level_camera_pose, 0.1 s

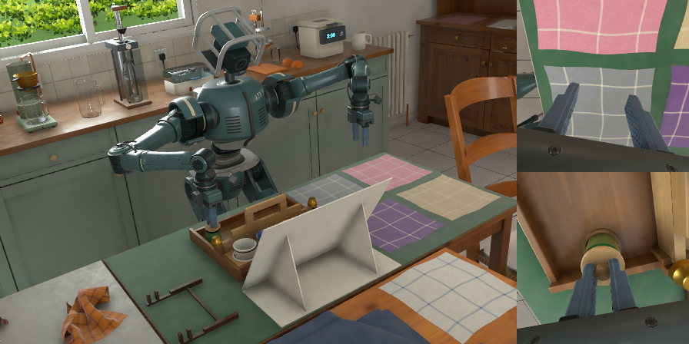R -218 807 1456, 0 100 0, 52 0 -86, 16. L 312 722 1834, 0 100 1, 34 1 -94, 54. Base. Camera 901, -4 41 91, 100 9 0
R446702614500600500552500414016 L578680709500600501534501406054 B500500500

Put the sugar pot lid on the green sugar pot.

R445702614500600500552500414013
